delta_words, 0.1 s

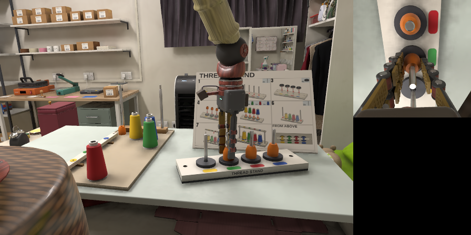R 143 277 682, -1 100 0, 15 0 -99, 30. Base. Camera 1142, -1 25 97, 100 3 0

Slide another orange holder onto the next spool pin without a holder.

R near 1 tipaway 0 open 16
